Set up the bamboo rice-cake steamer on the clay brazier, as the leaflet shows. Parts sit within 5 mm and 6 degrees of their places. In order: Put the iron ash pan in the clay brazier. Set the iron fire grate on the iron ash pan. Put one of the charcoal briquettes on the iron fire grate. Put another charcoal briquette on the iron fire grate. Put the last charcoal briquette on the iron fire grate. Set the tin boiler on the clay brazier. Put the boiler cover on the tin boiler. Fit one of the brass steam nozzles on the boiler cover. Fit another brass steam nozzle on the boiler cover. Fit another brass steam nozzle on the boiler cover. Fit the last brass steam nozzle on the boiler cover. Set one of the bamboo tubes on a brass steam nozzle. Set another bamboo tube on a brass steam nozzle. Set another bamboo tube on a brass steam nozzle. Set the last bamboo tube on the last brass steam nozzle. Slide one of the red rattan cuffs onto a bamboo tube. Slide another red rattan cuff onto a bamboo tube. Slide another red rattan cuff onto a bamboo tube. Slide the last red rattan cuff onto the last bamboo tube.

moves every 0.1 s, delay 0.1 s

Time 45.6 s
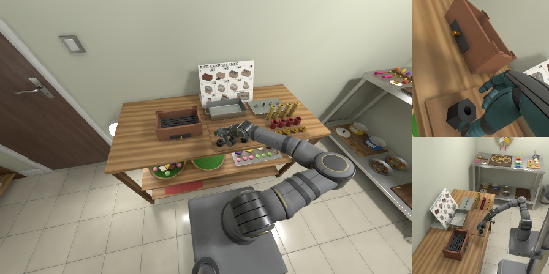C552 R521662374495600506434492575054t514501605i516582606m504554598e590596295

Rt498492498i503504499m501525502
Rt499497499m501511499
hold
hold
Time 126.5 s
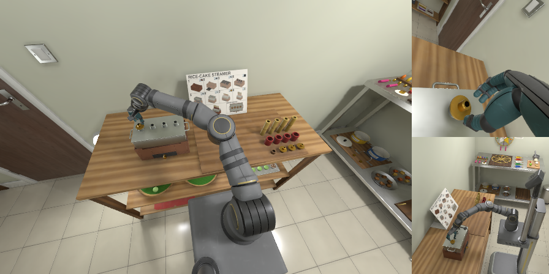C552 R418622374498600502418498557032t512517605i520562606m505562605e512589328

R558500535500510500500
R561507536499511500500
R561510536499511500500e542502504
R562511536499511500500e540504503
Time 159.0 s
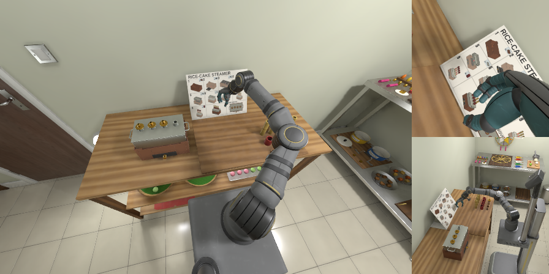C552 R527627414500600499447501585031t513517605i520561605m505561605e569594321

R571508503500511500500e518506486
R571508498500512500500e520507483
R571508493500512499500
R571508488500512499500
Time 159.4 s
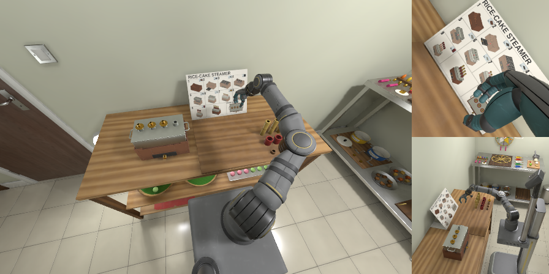C552 R550630415500600499458500591031t513517605i520561605m505561605e575596316

R570508483500511499500
R568508479500511500500
R566508475500511500500e522505471
R565508471500511500500e522507469
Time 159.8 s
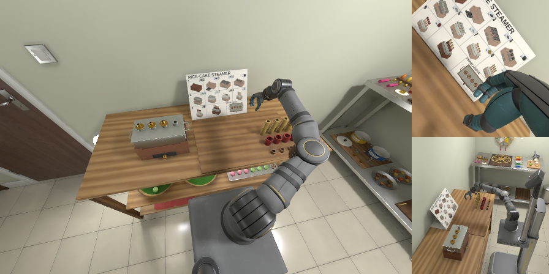C552 R573632410500600499470501595031t513517605i520561605m505561605e582597309

R563507467500511500500e521507467
R562508464500510500500e519505465
R560508462500510500500e517505464
R559509462500510500500e515507467
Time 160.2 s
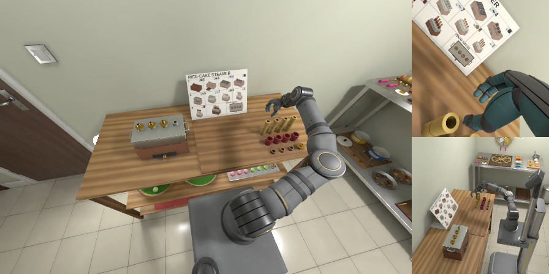C552 R594635400500600500482500598031t513517605i520561605m505561605e589600298

R559511461500510500500
R559514462500510500500
R558516462500510499500
R557520463500510500500
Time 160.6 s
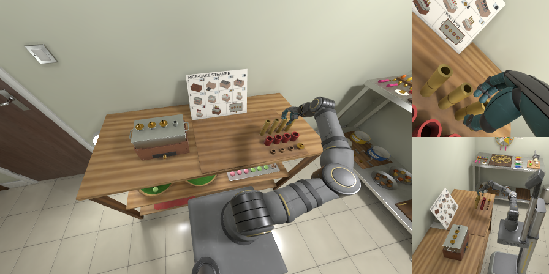C552 R614639387500600500493500600031t513517605i520561605m505561605e593602288

R556525463499510500500
R552532466499509500500e504519485
R545539471500508499500
R533541478500506499500
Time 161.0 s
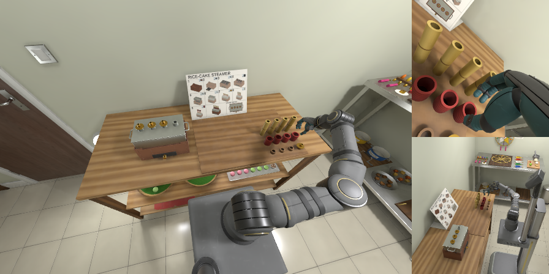C552 R632647375499600500505500600031t513517605i520561605m505561605e595606281

R521539486
R511530493
R504518498
hold
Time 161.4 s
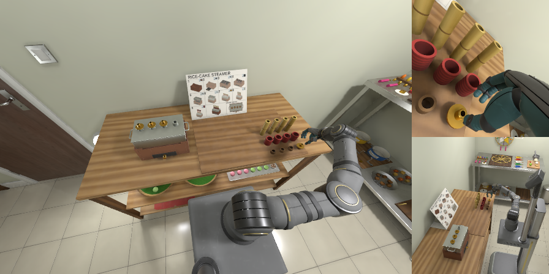C552 R641659369500600500510500600031t513517605i520561605m505561605e596612279

hold
hold
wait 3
R498500500
hold
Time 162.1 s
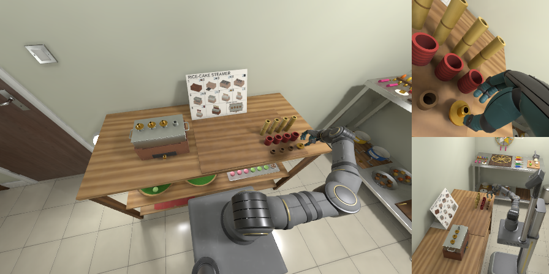C552 R642661369500600500510500600031t513517605i520561605m505561605e596613279

hold
R499499501
hold
hold
R499507500
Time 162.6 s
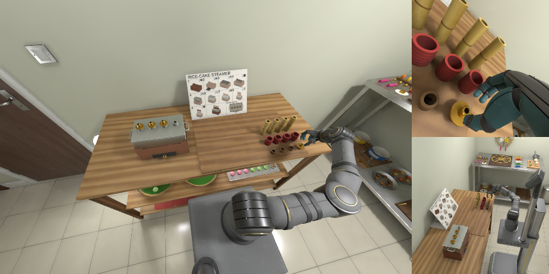C552 R641661369500600500510500600031t513517605i520561605m505561605e596613279

R499514500
R499519499
R499518500
R499513500
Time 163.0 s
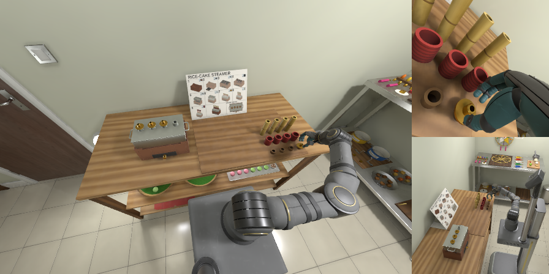C552 R641665369500600500510500600031t513517605i520561605m505561605e596614279

hold
hold
hold
hold
Rt500504500i500498500m500498500
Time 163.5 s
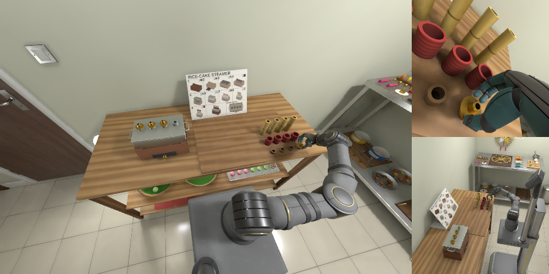C552 R641668369500600500510500600031t513517605i520561605m505561605e596616279

Rt500506500i500496500m500496500
hold
Rt500505500i500496500m500496500
Rt500504500i500496500m500496500
Rt500504500i500496500m500496500
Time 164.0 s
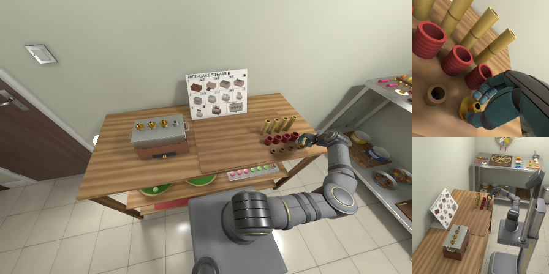C552 R641668369500600500510500600022t513523605i520557605m505557605e596616279

Rt500504500i500496500m500496500
Rt500504500i500496500m500496500
Rt500505500i500496500m500496500
R500500501t499500500i499496500m500496500
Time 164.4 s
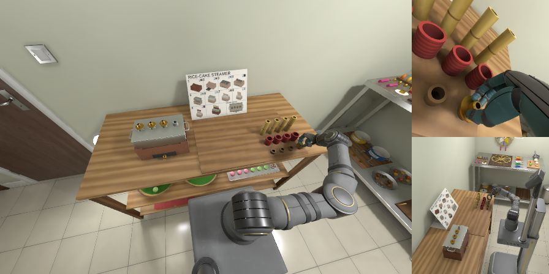C552 R641668369500600500510500600013t513527605i521552605m505553605e596616279

Ri499495500m500501500
Rt500505498i499499499m500499499
Rt501511497i500499499m500498499
Rm500496499
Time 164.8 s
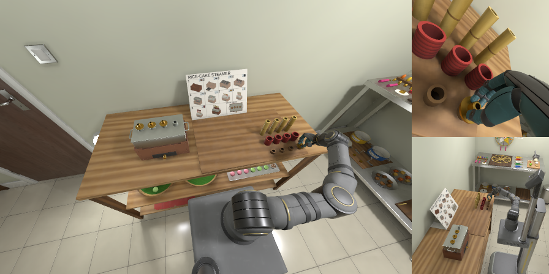C552 R641668369500600500510500600012t512526605i520549605m505552605e596616279

R499498501i500498500
R499489501i499497499m500496498
R499478501i499496499e500492498
R497464502m500495498e501487499
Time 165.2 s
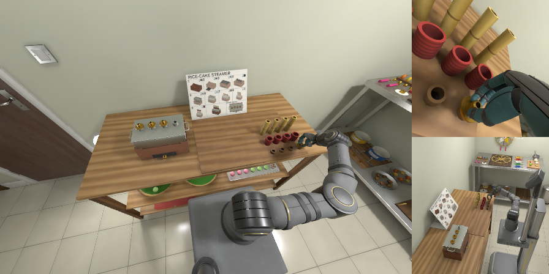C552 R641667369500600500510500600010t513529604i520551605m505552606e596615279

R492454505500499500500
R482448512500497500500t501510497i499495498
R471446519500495500500t501511496m500494497
R460451526500492500500
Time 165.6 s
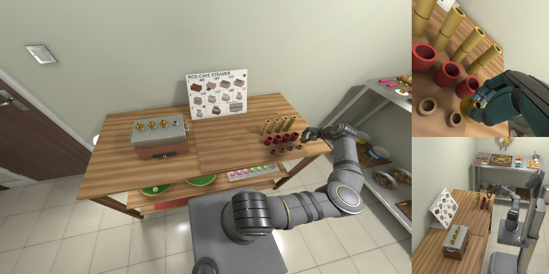C552 R639654370500600500509500600010t513529604i520551605m505552605e596610279

R452458531500491500500t501511497e495481514
R446467534500490500500e495486519
R443473536500489500500
R441479537500489501500
